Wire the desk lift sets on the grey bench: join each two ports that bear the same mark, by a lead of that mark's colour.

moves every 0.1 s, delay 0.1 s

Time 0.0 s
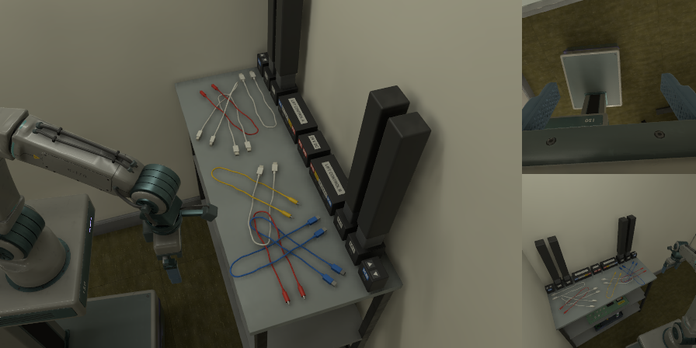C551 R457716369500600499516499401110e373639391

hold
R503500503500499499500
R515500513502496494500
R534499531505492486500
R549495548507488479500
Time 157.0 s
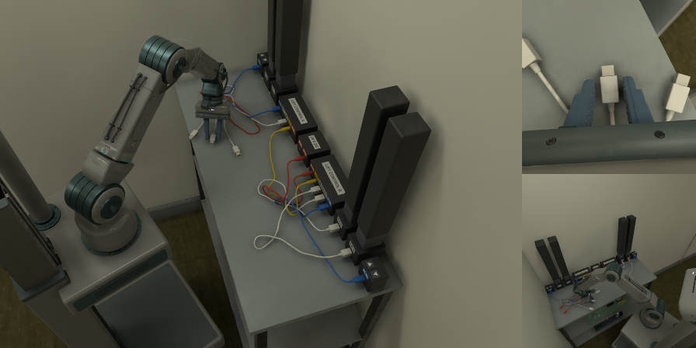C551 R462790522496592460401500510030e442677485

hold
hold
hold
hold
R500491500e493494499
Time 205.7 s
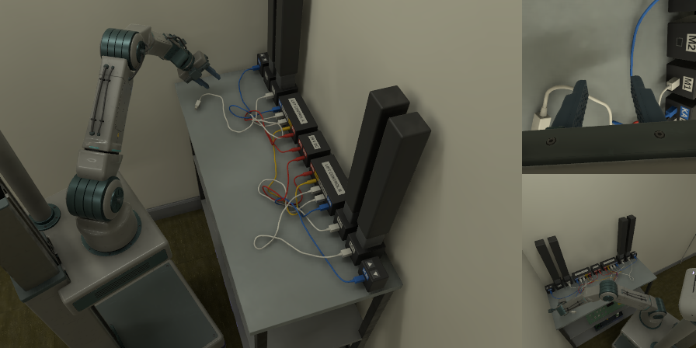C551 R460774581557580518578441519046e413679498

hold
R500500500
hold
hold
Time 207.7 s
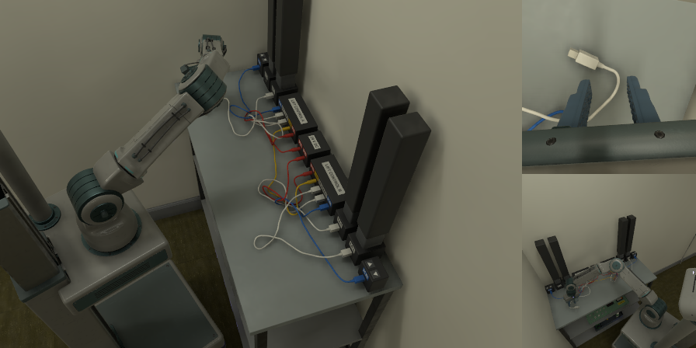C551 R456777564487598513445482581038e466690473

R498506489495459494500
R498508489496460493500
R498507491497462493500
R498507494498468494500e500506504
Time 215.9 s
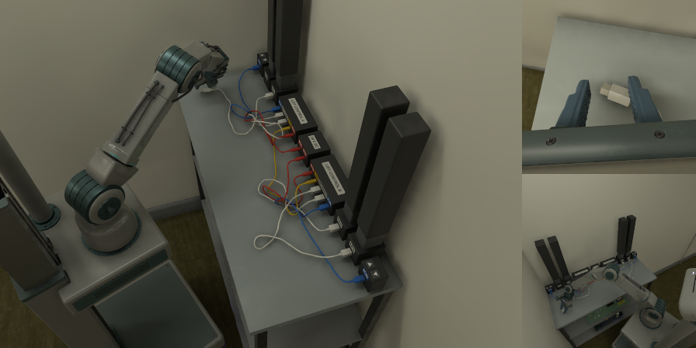C551 R449782585470584545583500556037e450685486

R502499501497479498500
R503500502496472496500
R504501501496469495500
R503501501497467494500
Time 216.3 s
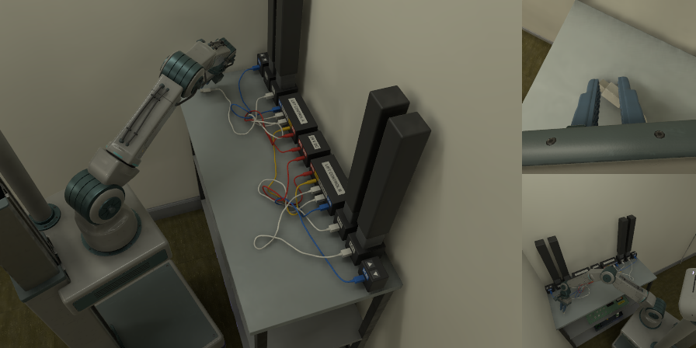C551 R450782585461588529560500580019e450692490

R503501501498466494500
R504502501498467493500
R504502501499468493500
R503502500500473495500
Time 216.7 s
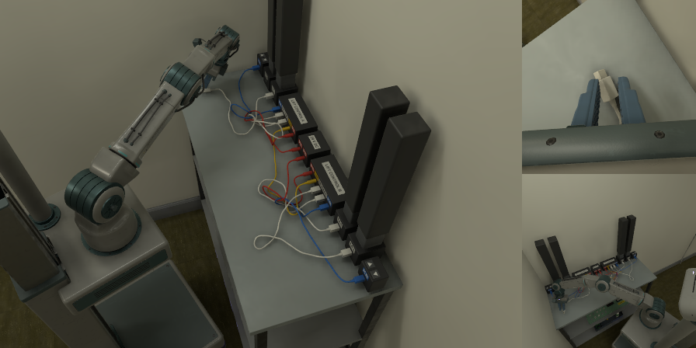C551 R451783586462592505514500599019e446709500

R502501500500480496500
R502500500500489497500
hold
hold
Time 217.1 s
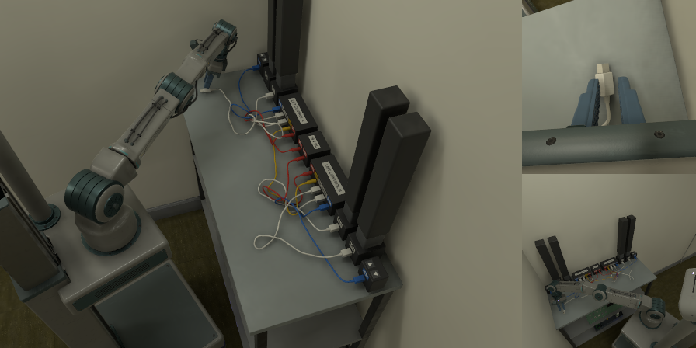C551 R452783586466594496488500599019e439723507

hold
hold
R500504499500500501500
R500508498500499501500
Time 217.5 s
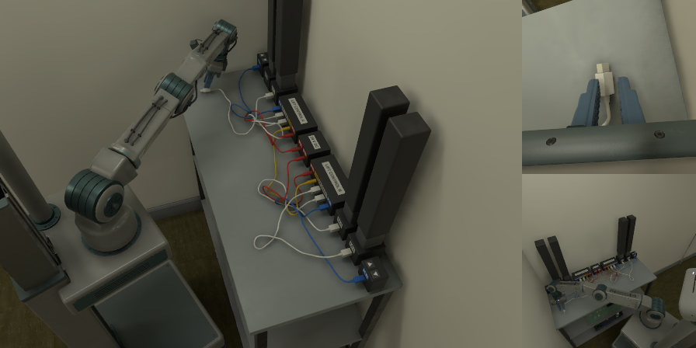C551 R452783586466594496488500599019e439724507

R500509499
R500506500
R500505500
R500505499
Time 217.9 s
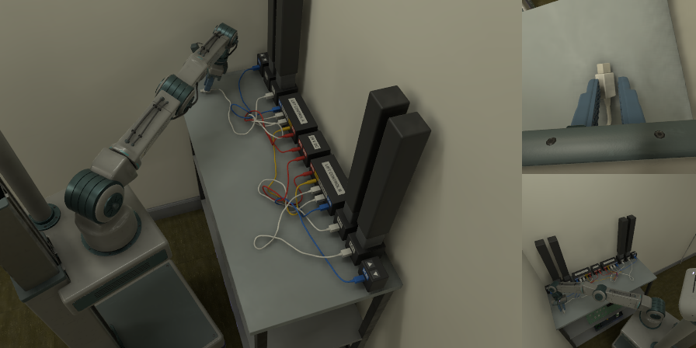C551 R452786585465594495488500599019e439725507

R500507499
R500508499
R500507499
R500506498
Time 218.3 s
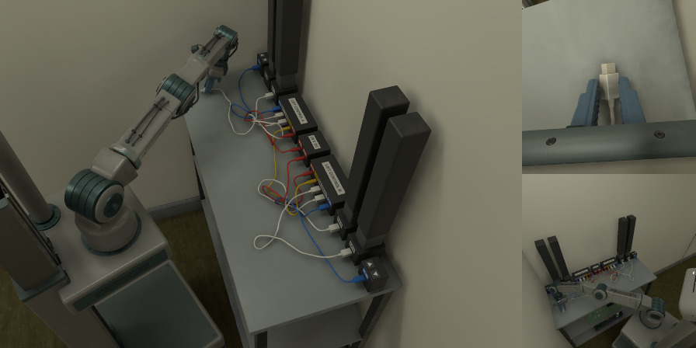C551 R452788585466594496488500599020e440724506

R500508497500500500500
R500509497
hold
hold
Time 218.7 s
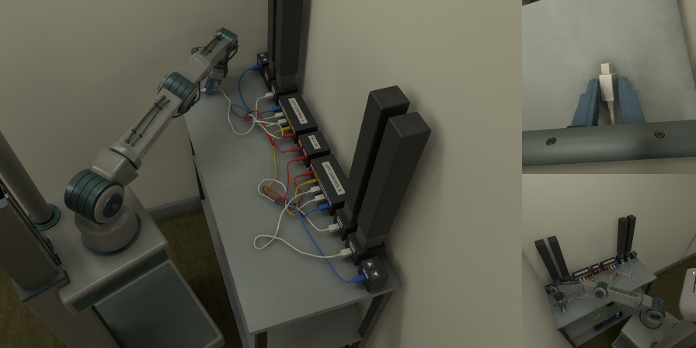C551 R452790584465594496488500599019e442721505

hold
R500499500500500500481
hold
hold
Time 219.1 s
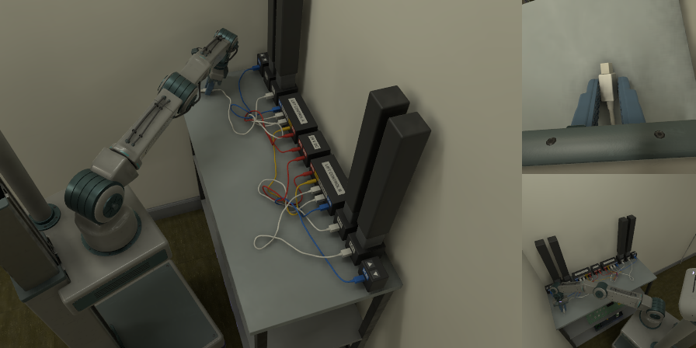C551 R452790584465594496488500599013e442722505

hold
hold
hold
R499492496499510500500
R497484492498520499500
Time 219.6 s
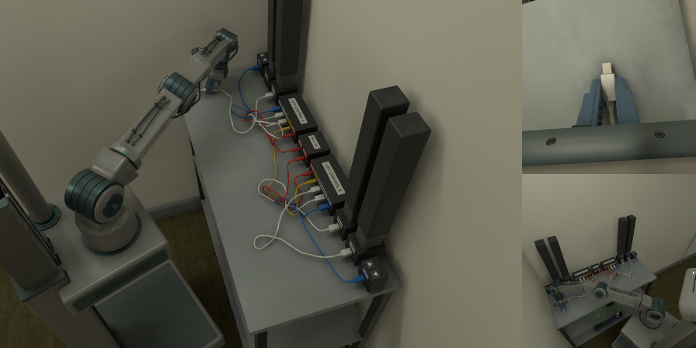C551 R452790584465594496488500599013e442722505

R497480489496526500500
R497484490492529501500
R498489493487530503500
R498490493484529506500
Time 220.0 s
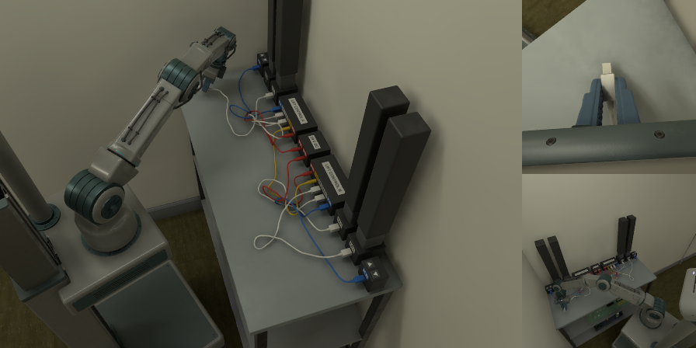C551 R451783580465594503524506597013e446704498

R498492494484528509500
R499494495484528511500
R501495495485528512500
R502495497487529513500
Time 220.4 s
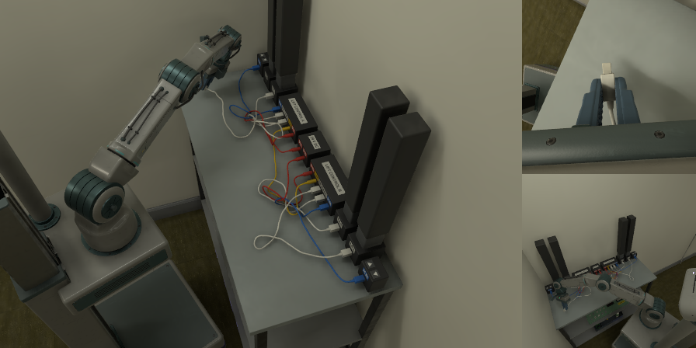C551 R450780578454589499560532573013e446706499

R502496497490530514500
R503497498492530514500
R503497499495530511500
R504498501497531507500
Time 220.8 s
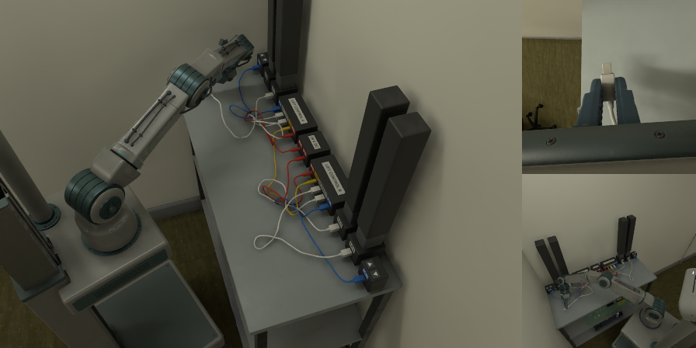C551 R451778577438578510576556534013e453706494

R505499502499532503500e505464478
R507501503500533501500
R509502505500533500500
R511503505500533500500
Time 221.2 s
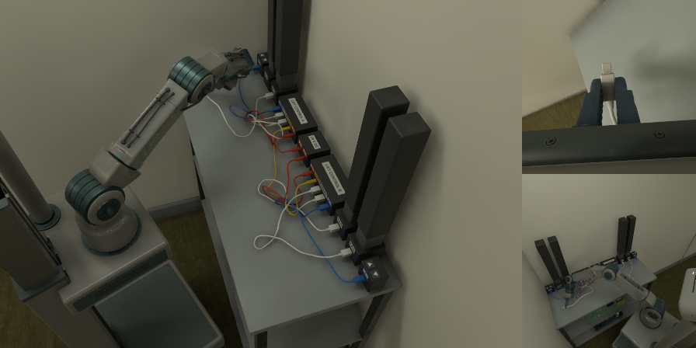C551 R453778578444574538579562495013e456692485

R511505506499533499500
R512507506499533498500
R513509506496533495500
R515512506494533493500
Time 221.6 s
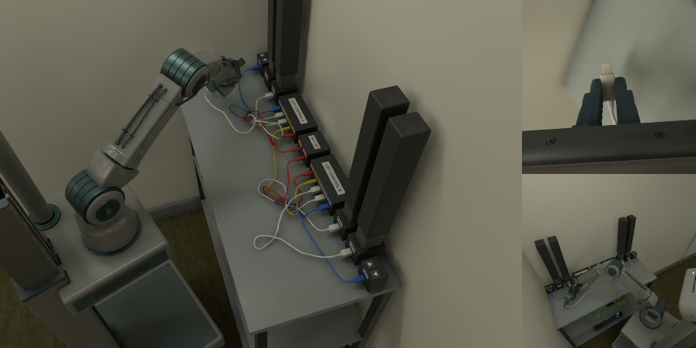C551 R458780580470575559567561457013e454682480

R513513506493529493500
R510515505493524494500
R508514503495517496500
R505512503497511497500
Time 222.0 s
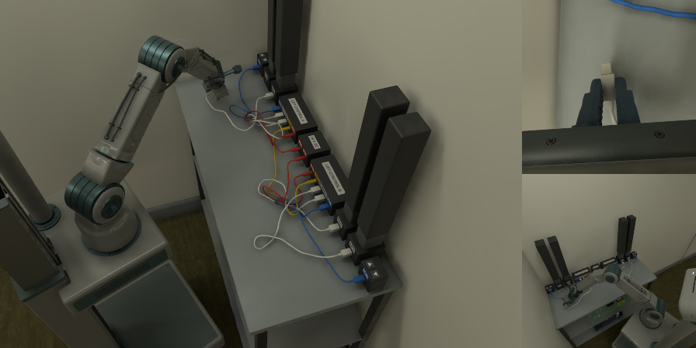C551 R464786582503582558546550427013e438678488

R503507501498506498500
R500502501
hold
hold
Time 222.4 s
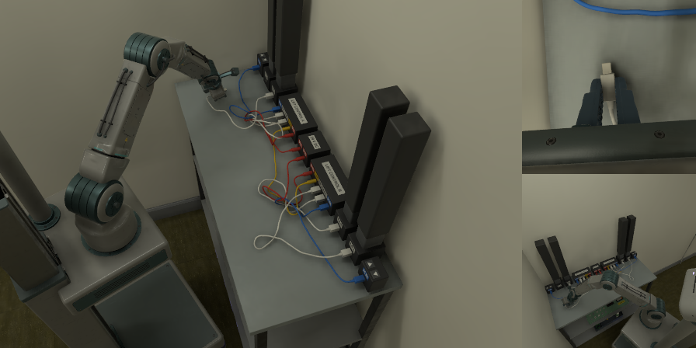C551 R465789583512583554539547420013e430679493

hold
R499501503
R498500504500499500517
R497499506
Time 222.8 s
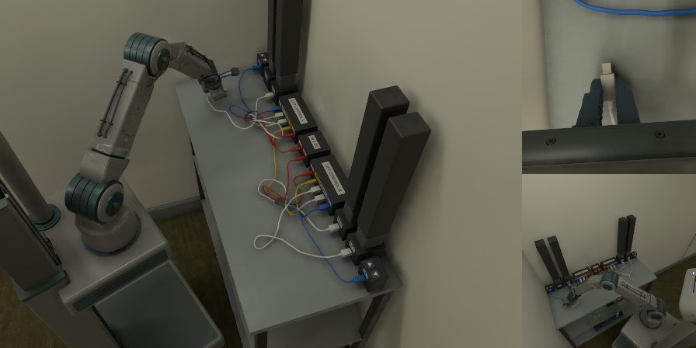C551 R465789583512583554538547420013e430679493

R499500502
R500501500
hold
hold
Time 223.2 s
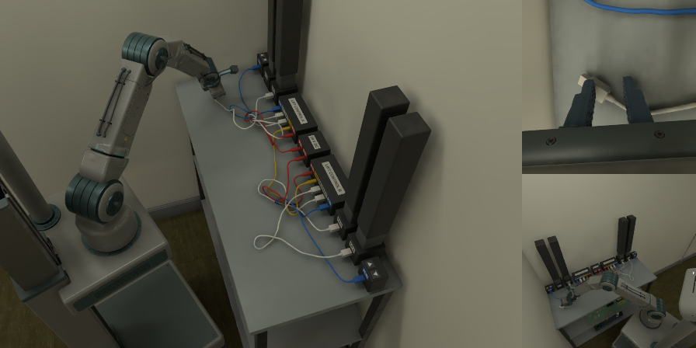C551 R464788584512583555539547421029e429679494

R500502500
hold
R500500500500500500503
R500494500
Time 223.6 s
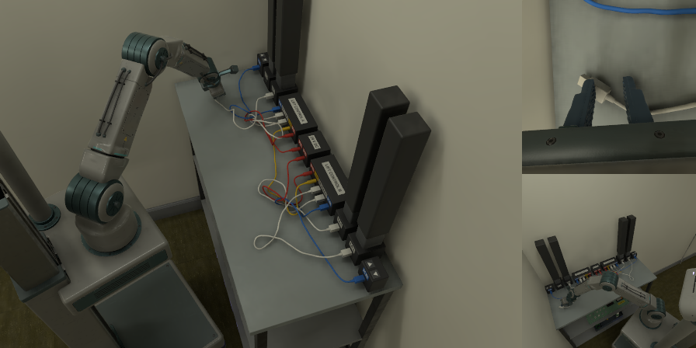C551 R464788584512583555539547421029e429679494

R500488500499497499500
R499488501496488494500
R497493503493478489508
R496496506492470484500
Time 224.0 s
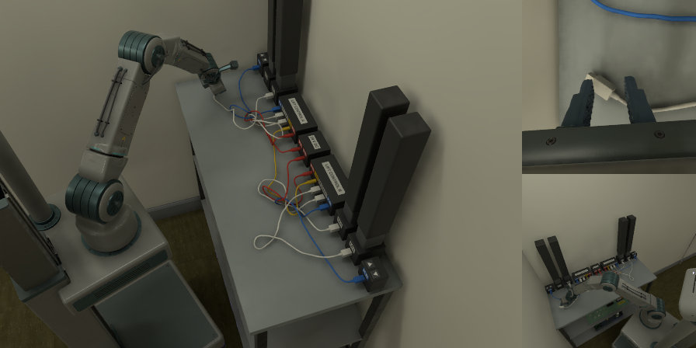C551 R464784584511584553547543423032e426678494

R497496506493465481500
R496497506496464479500
R497497506500465480500
R496498505502470483500
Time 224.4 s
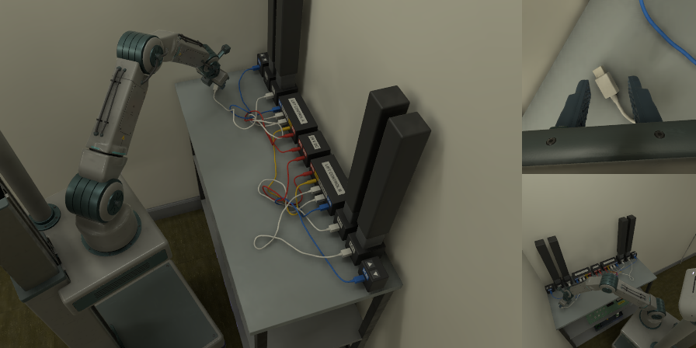C551 R463782587509587549587517454040e426679495

R498499503502479488500
R498500502501489494500
hold
hold
